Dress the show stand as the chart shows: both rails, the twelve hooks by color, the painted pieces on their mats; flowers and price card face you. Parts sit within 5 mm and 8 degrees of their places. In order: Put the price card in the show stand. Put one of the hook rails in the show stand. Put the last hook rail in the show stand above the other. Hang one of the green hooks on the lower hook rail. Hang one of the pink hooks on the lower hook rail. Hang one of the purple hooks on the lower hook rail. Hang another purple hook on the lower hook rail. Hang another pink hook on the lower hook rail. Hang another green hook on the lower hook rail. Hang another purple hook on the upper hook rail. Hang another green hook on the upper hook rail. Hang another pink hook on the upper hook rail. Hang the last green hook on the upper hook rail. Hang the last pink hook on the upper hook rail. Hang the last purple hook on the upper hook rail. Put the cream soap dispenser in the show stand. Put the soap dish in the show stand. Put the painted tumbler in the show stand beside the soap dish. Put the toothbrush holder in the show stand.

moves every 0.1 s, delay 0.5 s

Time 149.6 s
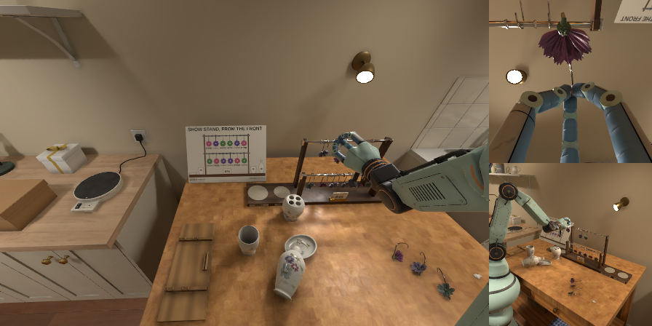C538 R578574386490503599412452493000t500495646i508505647m492504646e557513265

R500500500
hold
R500500502501500501500
R499499512504499504500
R497498524507499507500
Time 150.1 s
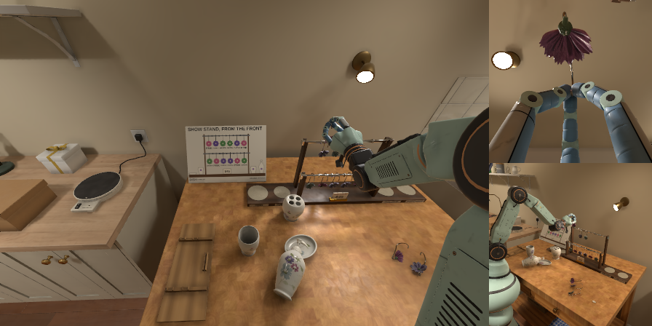C538 R576569402493489599410458489000t500494646i508505647m493504646e559518279

R496498535508500509500
R496499540507500508500
R497505538505500505500
R499512532
R499520522500500499500
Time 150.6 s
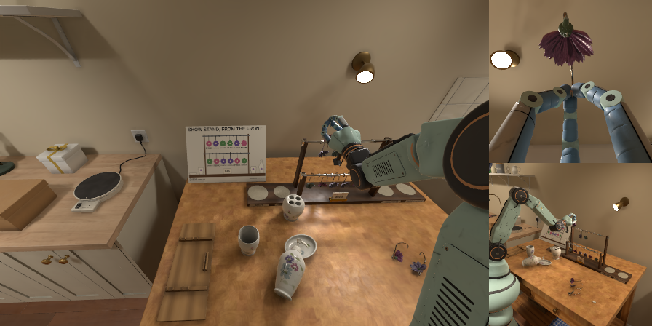C538 R575568406493485599412455486000t500494646i508505647m493504646e559519282

R498525513500500497500
R498526502500500497500
R499526494500500497500
R500525490500500496500
R501523488500500496500
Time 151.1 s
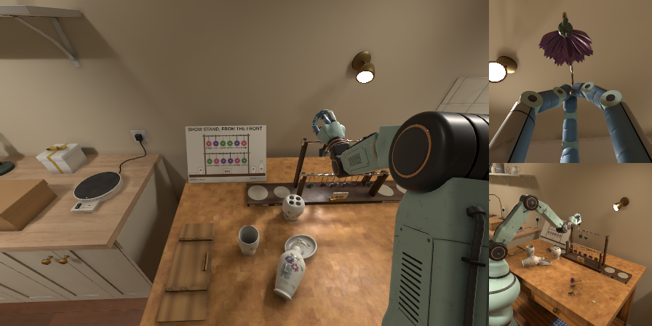C538 R574571425494476597416448482000t500494646i508505647m493504646e561531298

R501517484
R499513480500500499500
R498509480
R497508482
R498509487
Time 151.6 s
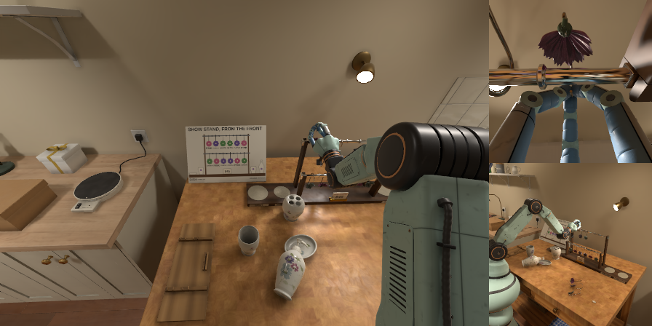C538 R573585424493476597413454482000t500494646i508505647m493504646e562537305

R499511492t500502500i496497498m503500499
R499509497t500501500i499499499m501500500
Rt500499500i501501500m499501500
Rt500497499i503502500m497502500
Rt500495500i504503500m495503500
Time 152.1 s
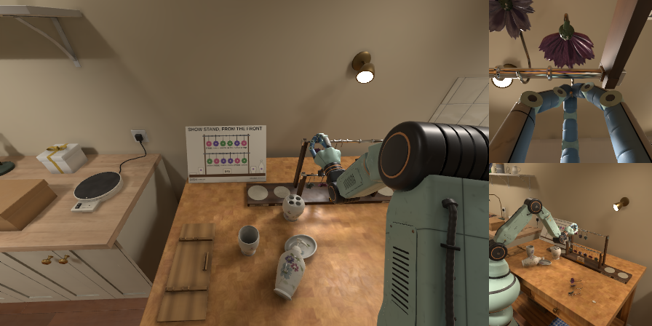C538 R572591414492476597412455482000t500494646i508505647m492504646e563537304

Rt500492500i505503500m495503500
Rt500494500i503502500m498501500
Ri501500500
hold
R500500499t500497500i502501500m498501500
